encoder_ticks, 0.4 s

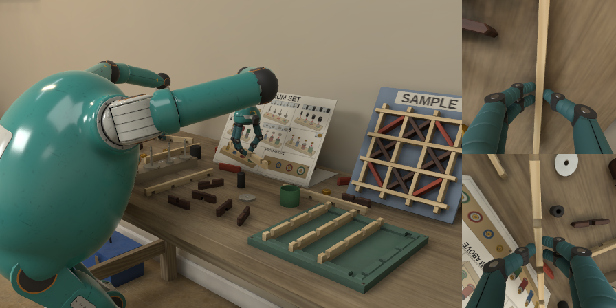R joints 124 42 -85 82 102 -86 -103, 551 -32 887, 0 -1 -100, -98 20 0, 6, tips 0 -12 144, 12 11 146, -12 11 146. L joints 103 82 -97 47 -65 76 19, 559 594 804, 0 0 -100, 83 56 0, 11, tips 0 15 145, 12 -13 147, -12 -13 147. Torso joints 376. Base. Camera -356 -1273 1320, 54 79 -28, 83 -56 0
3455,2530,1084,2981,3207,1070,878,6,0,-12,144,12,11,146,-12,11,146,3219,2976,942,2581,1303,2909,2262,11,0,15,145,12,-13,147,-12,-13,147,376,0,0,2048

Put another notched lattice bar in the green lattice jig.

3455,2530,1084,2981,3207,1069,878,0,0,11,131,12,-9,136,-12,-9,136,3219,2976,942,2582,1303,2909,2262,0,0,0,139,12,-2,142,-12,0,142,376,0,0,2048
